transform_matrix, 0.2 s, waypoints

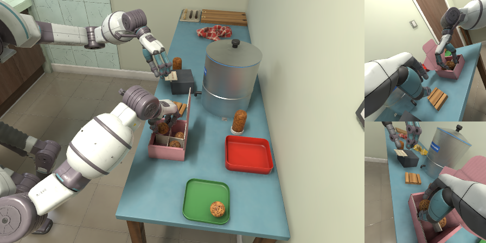R 783 12 79, -10 13 -99, 65 76 3, 39, tips 21 29 153, 30 87 154, 6 89 154. L 740 226 179, 29 -24 -93, -70 60 -38, 26, tips 21 -35 153, 30 -81 154, 6 -81 154. Base. Camera 915 -686 759, -6 73 -68, 99 11 4
right matrix: -0.750 0.653 -0.104 0.783 0.641 0.757 0.130 0.012 0.163 0.031 -0.986 0.079; gripper: 0.039; thumb: 0.021 0.029 0.153; index: 0.030 0.087 0.154; middle: 0.006 0.089 0.154
left matrix: -0.653 -0.701 0.287 0.740 -0.758 0.605 -0.244 0.226 -0.002 -0.377 -0.926 0.179; gripper: 0.026; thumb: 0.021 -0.035 0.153; index: 0.030 -0.081 0.154; middle: 0.006 -0.081 0.154
base: 0.000 0.000 0.000

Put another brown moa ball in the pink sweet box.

right matrix: -0.750 0.653 -0.103 0.783 0.641 0.756 0.130 0.012 0.162 0.031 -0.986 0.070; gripper: 0.035; thumb: 0.021 0.030 0.153; index: 0.030 0.086 0.154; middle: 0.005 0.086 0.154
